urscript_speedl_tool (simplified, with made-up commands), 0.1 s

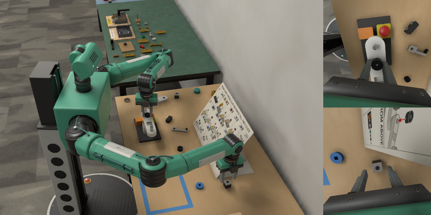R 292 1263 1155, 1 100 0, 94 -1 33, 51. L -86 1193 1545, 0 100 1, 100 0 -7, 28. Base. Camera 1325, 0 60 80, 100 1 0

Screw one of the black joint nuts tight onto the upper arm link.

right: speedl(in_tool([0.000, 0.000, 0.000, 0.00, 0.00, 0.00]), a=5)
right: rq_move(137)
left: speedl(in_tool([0.000, 0.000, 0.000, 0.00, 0.00, 0.00]), a=5)
left: rq_move(166)
set_base([0.000, 0.000, 0.00])
